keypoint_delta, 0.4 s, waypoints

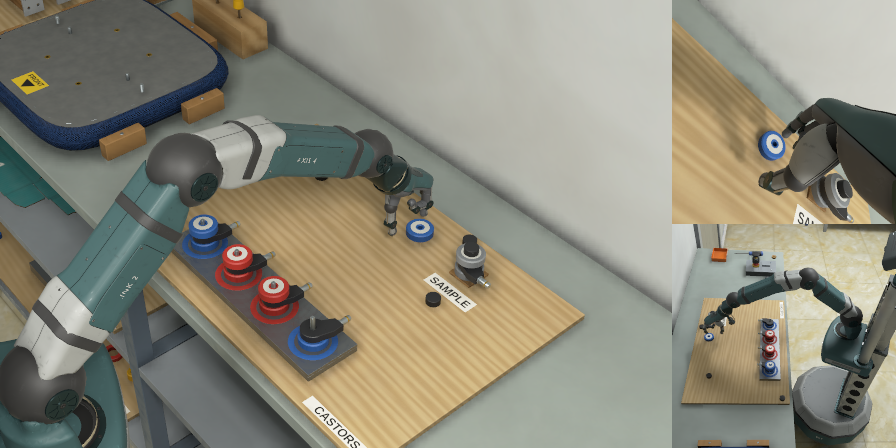R 125 1201 1382, 0 100 -1, 76 1 65, 40, tips 15 9 124, 15 84 125, 6 43 74. Base. Camera 1264, 0 66 75, 100 0 0

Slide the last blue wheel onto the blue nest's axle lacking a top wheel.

R523509517498500498504499505t500500500i500500500m500500500 B500500500
